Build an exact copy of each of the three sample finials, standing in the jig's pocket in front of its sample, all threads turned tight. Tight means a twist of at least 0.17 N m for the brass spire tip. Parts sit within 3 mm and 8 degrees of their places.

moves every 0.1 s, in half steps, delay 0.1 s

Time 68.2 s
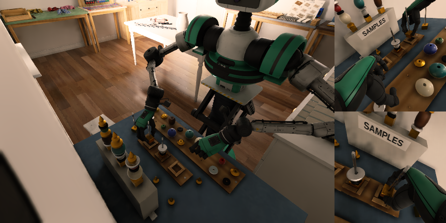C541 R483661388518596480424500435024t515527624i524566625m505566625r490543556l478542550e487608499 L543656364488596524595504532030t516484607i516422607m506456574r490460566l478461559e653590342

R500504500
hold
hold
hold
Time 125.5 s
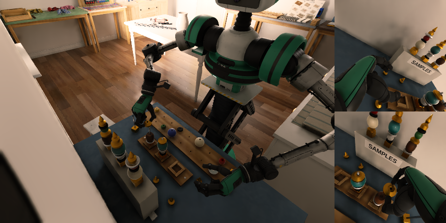C541 R483639388518596480433497426020t517523607i517570608m506545563r490543555l478542551e484602501 L538647330418534546549500587064t515493625i524414626m506414625r490460566l479461560e663598351

R504506497
R500508500t500508497i501492497
R500508500t500509497i501491497
R500508500t501511496i502489496
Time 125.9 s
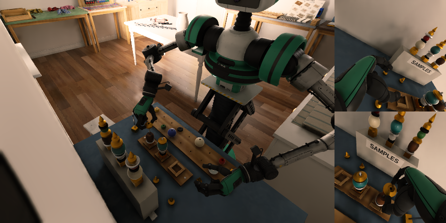C541 R484641387518596480433497426020t517523607i517570608m506545563r490543555l478542551e484603500 L538647330418534546549500587064t515493625i524414626m506414625r490460566l479461560e662598351

R502508500t501512496i502488496
R500508500t501514495i502487495
Ri502486495
Rt501515495
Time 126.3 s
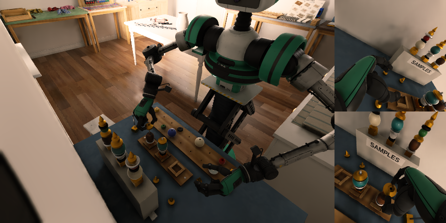C541 R484642387518596480433497426020t517523607i517570608m506545563r490543555l478542551e485604500 L538647330418534546549500587064t515493625i524414626m506414625r490460566l479461560e662598351

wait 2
R500512502
R500526502
R500544500e505508503
R502552500t501511496i502489496
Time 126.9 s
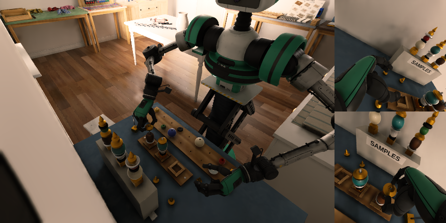C541 R484646387518596480433497426020t517523607i517570608m506545563r490543555l478542551e485605501 L538647330418534546549500587064t515493625i524414626m506414625r490460566l479461560e662598351

R502546500t500504499i500496499
R500534500t500499500i500501500
R500516500t500498500
Rt500498500i500502500
